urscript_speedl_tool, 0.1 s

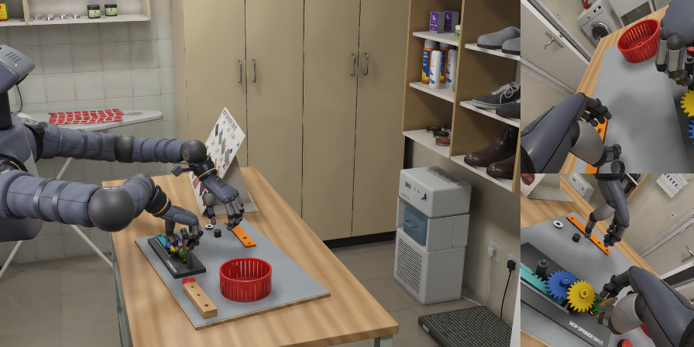R -213 754 1618, 4 100 2, 88 -5 47, 20, tips 15 29 124, 23 64 126, 7 65 126, -10 40 66, -22 39 59. L -119 751 1761, 0 100 0, -83 0 56, 45, tips 15 -17 124, 21 -77 126, 4 -77 125, -12 -78 122, -27 -80 109. Base. Camera 828, 0 32 95, 100 1 0

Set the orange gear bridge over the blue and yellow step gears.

speedl(in_tool([-0.001, 0.004, -0.048, 0.00, 0.00, 0.00]), a=5) # right
rq_move(201) # right
set_thumb([0.000, 0.000, 0.000]) # right
set_index([0.000, 0.000, 0.000]) # right
set_middle([0.000, 0.000, 0.000]) # right
set_ring([0.000, 0.000, 0.000]) # right
set_little([0.000, 0.000, 0.000]) # right
speedl(in_tool([0.008, 0.042, 0.002, 0.00, 0.00, 0.09]), a=5) # left
rq_move(135) # left
set_thumb([0.000, 0.000, 0.000]) # left
set_index([0.000, 0.000, 0.000]) # left
set_middle([0.000, 0.000, 0.000]) # left
set_ring([0.000, 0.000, 0.000]) # left
set_little([0.000, 0.000, 0.000]) # left
set_base([0.000, 0.000, 0.00])
